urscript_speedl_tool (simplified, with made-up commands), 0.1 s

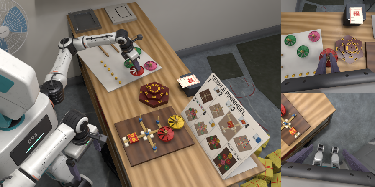R -206 924 511, 0 100 0, -44 0 -90, 128. L -24 1018 1176, 29 94 19, 54 0 -84, 15. Base. Camera 1160, 0 73 69, 100 0 0

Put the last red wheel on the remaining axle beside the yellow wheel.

right: speedl(in_tool([0.000, 0.000, 0.000, 0.00, 0.00, 0.00]), a=5)
right: rq_move(0)
left: speedl(in_tool([-0.045, 0.241, -0.016, -0.08, 0.00, 0.14]), a=5)
left: rq_move(255)
set_base([0.000, 0.000, 0.00])
